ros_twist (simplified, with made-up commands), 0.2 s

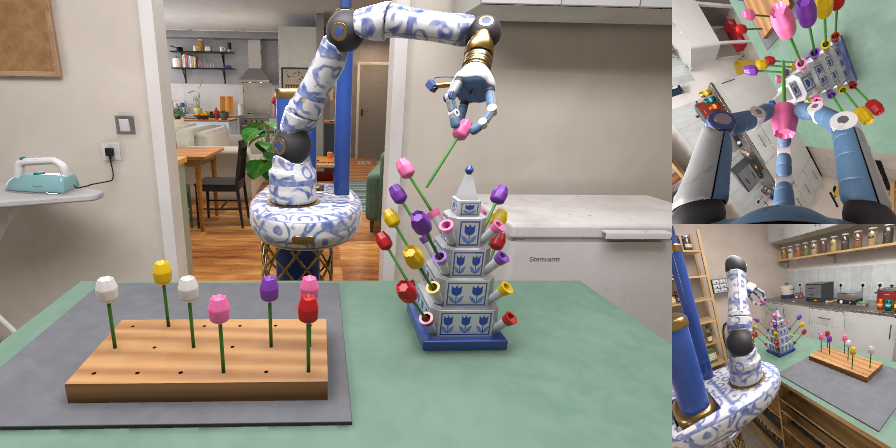R 433 371 401, 56 -28 -78, -29 81 -50, 26, tips 0 -21 146, 19 11 146, -18 10 146. Base. Camera 1293 88 452, -96 3 -28, 3 100 1

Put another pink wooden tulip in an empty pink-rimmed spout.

twist: {linear: {x: -0.047, y: 0.230, z: -0.047}, angular: {x: 0.12, y: -0.04, z: 0.25}}
gripper: {position: 0.012}
thumb: {thumb_x: 0.000, thumb_y: 0.000, thumb_z: 0.000}
index: {index_x: 0.000, index_y: 0.000, index_z: 0.000}
middle: {middle_x: 0.000, middle_y: 0.000, middle_z: 0.000}
cmd_vel: {linear: {x: 0.000, y: 0.000}, angular: {z: 0.00}}
